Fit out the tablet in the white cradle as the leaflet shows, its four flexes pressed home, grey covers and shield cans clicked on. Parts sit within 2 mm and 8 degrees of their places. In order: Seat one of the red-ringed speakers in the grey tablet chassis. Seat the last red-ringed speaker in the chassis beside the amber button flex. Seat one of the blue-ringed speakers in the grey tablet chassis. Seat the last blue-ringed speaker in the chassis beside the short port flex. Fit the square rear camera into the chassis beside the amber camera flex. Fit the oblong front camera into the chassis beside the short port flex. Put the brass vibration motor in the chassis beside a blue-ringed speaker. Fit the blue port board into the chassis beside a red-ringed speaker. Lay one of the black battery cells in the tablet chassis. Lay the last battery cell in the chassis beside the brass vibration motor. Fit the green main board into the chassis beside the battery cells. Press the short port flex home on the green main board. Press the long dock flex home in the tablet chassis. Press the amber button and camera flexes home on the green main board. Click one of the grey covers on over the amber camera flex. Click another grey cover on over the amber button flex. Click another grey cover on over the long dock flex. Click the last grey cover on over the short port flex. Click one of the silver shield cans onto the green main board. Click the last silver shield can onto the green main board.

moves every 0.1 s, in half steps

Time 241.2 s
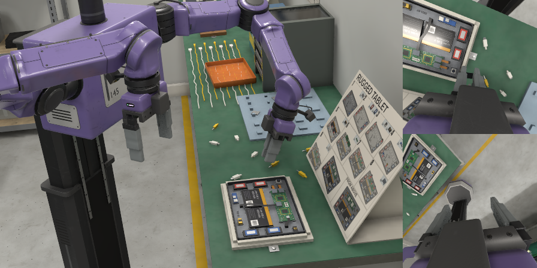C528 R464643504500600500451500413094e385591475 L530706588467594495480499598017e529624670

L515500326498512499500
L515498326496512498500
L513502325496514498500
L514510328498512499500
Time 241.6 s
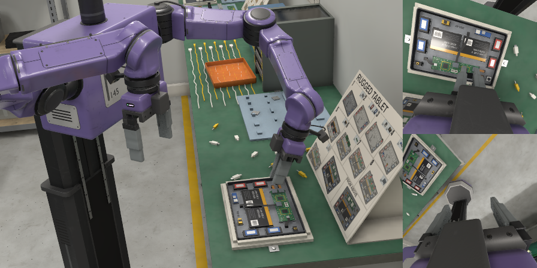C528 R464642504500600500451500413094e385591475 L533706560466594497488499599017e532626642

L512524347498512499500
L510536374498508499500
L504544417496506498500
L504542454
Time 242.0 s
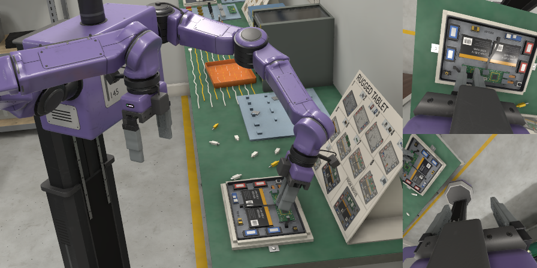C528 R464643504500600501451501413094e385591475 L534711541465594498493499600017e524632616

L504530480
L505518493
L503508497
hold
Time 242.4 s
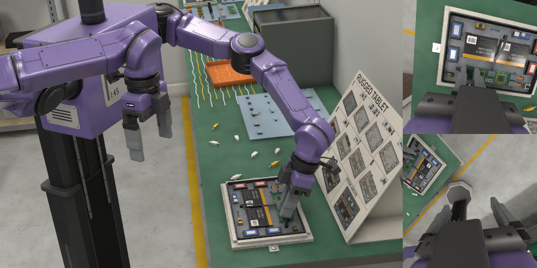C528 R464642504500600500451500413094e385591475 L535714539466594497493500600017e521635613

hold
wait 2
L499502502
L500506500
L500508500
